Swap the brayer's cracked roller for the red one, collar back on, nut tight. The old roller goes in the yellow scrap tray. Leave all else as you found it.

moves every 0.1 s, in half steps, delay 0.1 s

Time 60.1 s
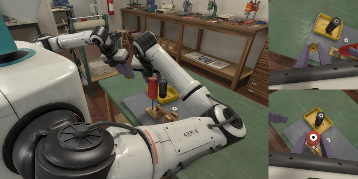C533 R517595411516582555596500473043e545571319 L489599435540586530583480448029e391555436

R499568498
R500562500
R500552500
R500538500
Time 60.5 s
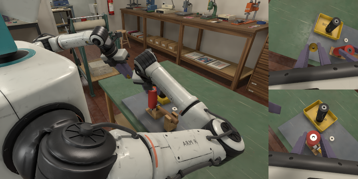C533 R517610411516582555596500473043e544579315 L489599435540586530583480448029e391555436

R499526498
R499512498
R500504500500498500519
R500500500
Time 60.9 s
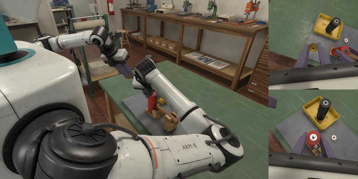C533 R516615411516582555596500473043e544582313 L489599435540586530583480448029e391555436

hold
hold
hold
hold
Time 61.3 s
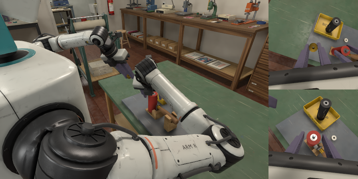C533 R516615411515582556596500474062e544582313 L489599435540586530583480448029e391555436

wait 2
R497484487
R494466474
R494446461
R500436456
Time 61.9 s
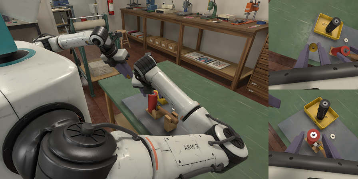C533 R516610407515582556596500474062e545580312 L489599435540586530583480448029e391555436

R534454469498502501500
R570482491496502501500
R592504507496500501500
R592516514
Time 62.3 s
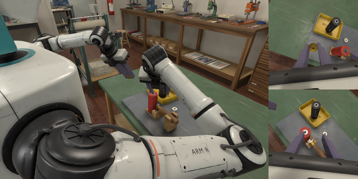C533 R525602403515583554596500473062e549576307 L489599435540586530583480448029e391555436

R582536514498500501500
R568552513
R543572508
R518582503
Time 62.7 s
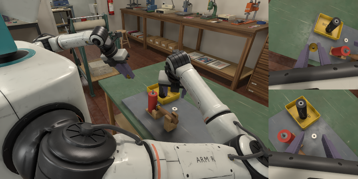C533 R542611405514583553596501473062e551576301 L489599435540586530583480448029e391555436

R506570500
R502548499
R500524500499500498500
hold
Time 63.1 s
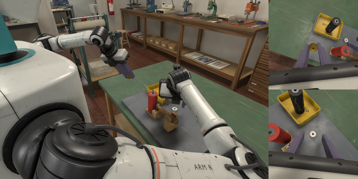C533 R543624405514583553596500473062e549582297 L489599435540586530583480448029e391555436

hold
hold
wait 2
R501512507500500500488
R503526516
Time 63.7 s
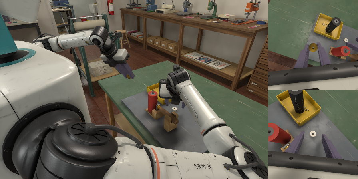C533 R543624406515583553596500473062e548583298 L489599435540586530583480448029e391555436

R505536522
R506536523
R505530519
R505520512
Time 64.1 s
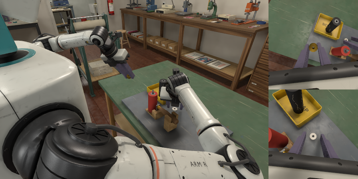C533 R544631410515584553596500473050e547585301 L489599435540586530583480448029e391555436

R502510506
hold
hold
R502500499500500500460
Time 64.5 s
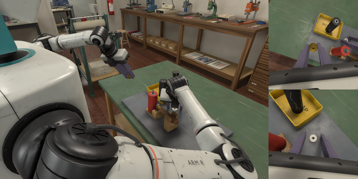C533 R545634412515584553596500473050e546586302 L489599435540586530583480448029e391555436

R502500499500500500460
R500500500500500500460
hold
R500498500500500500460
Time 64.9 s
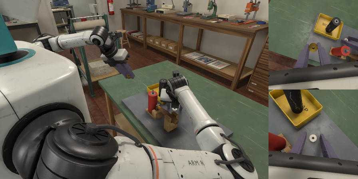C533 R545634412515584553596500473035e546586302 L489599435540586530583480448029e391555436

R500498500500500500475
hold
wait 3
R500480500
R500456500
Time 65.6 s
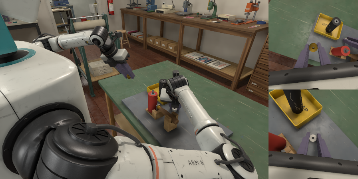C533 R545634412515584553596500473024e546585302 L489599435540586530583480448029e391555436

R500430500
R500414500
R500404500
R497404500
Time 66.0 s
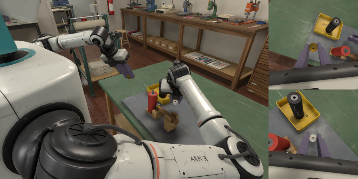C533 R545620412515583553596500473024e548580304 L489599435540586530583480448029e391555436

R487406500
R470416499
R442446496
R419480497
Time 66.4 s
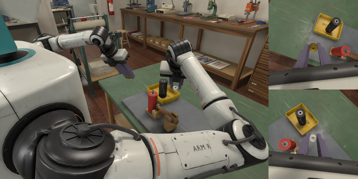C533 R542600411515583553596500473024e550572309 L489599435540586530583480448029e391555436

R407500497
R409502498
R428504498
R452504499
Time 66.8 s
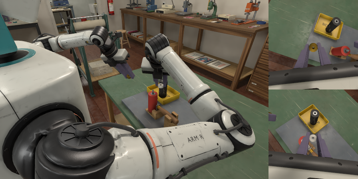C533 R523597411515583553596500473024e547572315 L489599435540586530583480448029e391555436

R476502499
hold
R500500500501500502500
hold
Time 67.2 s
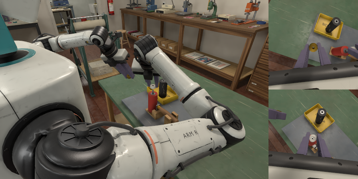C533 R516598411515584553596500473024e545572318 L489599435540586530583480448029e391555436

R500502500
R500510500
R500518500
R502518499
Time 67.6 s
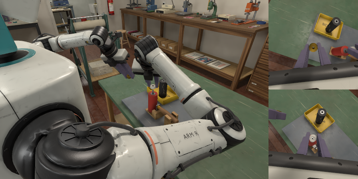C533 R516598411514583553596500473024e545573318 L489599435540586530583480448029e391555436

R500512500
R500510500
R500510500
hold
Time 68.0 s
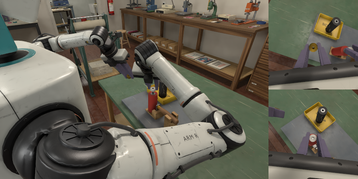C533 R516602411514583553596500473024e545575317 L489599435540586530583480448029e391555436

hold
hold
R500508500
R500516500
R500518500
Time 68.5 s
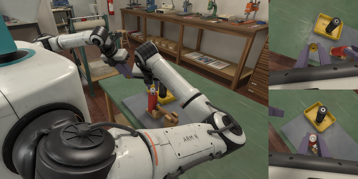C533 R516603411514583553596500473024e545576316 L489599435540586530583480448029e391555436

R500516500
hold
R500502500500500500526
R500500500
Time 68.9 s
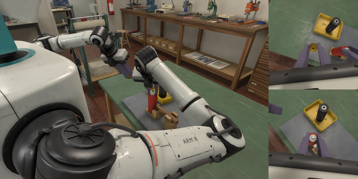C533 R516606411514583553596500473024e545577316 L489599435540586530583480448029e391555436

hold
hold
hold
hold
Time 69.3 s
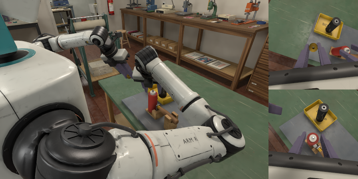C533 R516606411514583553596500473050e545577316 L489599435540586530583480448029e391555436

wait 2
R497482490 L511498491490486498500
R495464475500498500500 L525498479480468498500
R498456454502490499500 L536496468470450499500
R504458436503482500510 L545494460465438498500
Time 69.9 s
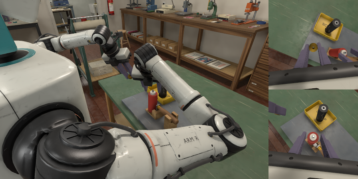C533 R516601407514583554597500475050e547575313 L492599432536589528590474465029e400555435

R510474431504474502500 L548494457464430501500
R514496436506470500500 L548494457466428503500
R520506439507468502500 L547494456467428504500
R518506441508466501500 L547494456470426504500
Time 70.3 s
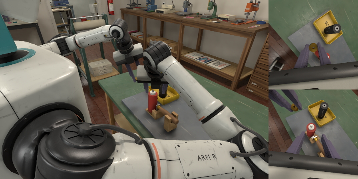C533 R518597394505581558600501491060e552574299 L501598424524595519595473514029e415555431

R518506441510468499500 L549494456474426506500
R518506443510470499500 L549494456476426509500
R515504456507476499500 L548492457479424512500
R510504471506484500500 L543494461482428513500
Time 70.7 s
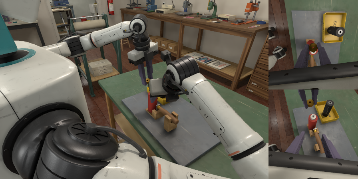C533 R522598382490577563599500515060e554573274 L511597414511599508573487567029e433553421

R504502486501492502500 L532504470488446510500
L521510482494464505500
L509508492498482501500
R498500501500500500500
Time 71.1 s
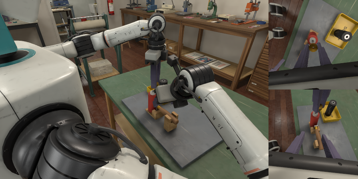C533 R523598378485575564597500523060e553571266 L519597407500600500539499592029e446549410

R500500500
hold
L498502501498500501500
L491512505
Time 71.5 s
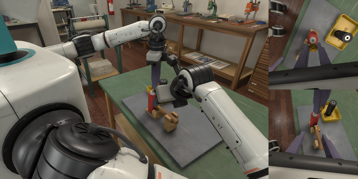C533 R523598378485575564597500523060e553572266 L519598407501600500537499593029e446550410

L482522507
L484522508
L491518505
L498512501
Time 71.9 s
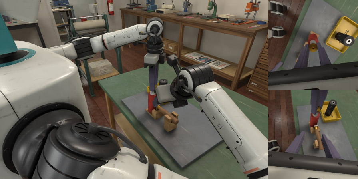C533 R523598378485575564597500523060e553572266 L516601409500600500537500593029e443553412

L500512500
L500512500
L500510500
L500506500
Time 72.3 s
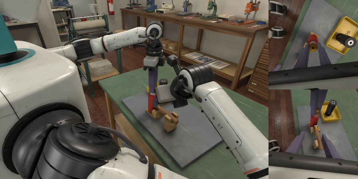C533 R523598378485576564597500523060e553572266 L516604409500600500537500593029e443554413

hold
hold
L500502500500550500500
L500502500500598500500
